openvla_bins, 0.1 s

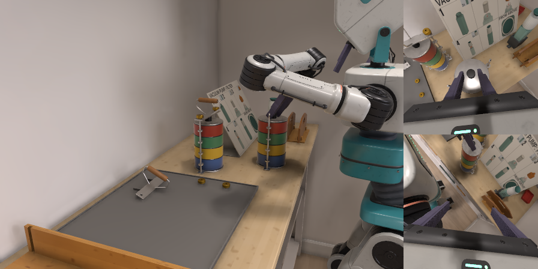R 596 -247 1355, -38 88 29, -32 -42 85, 128. L 278 -79 1278, -37 67 65, 74 -21 64, 42. Base. Camera 1376, -2 -95 -30

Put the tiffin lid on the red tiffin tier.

128 128 128 128 128 128 255 128 128 128 128 128 128 83 128 128 128
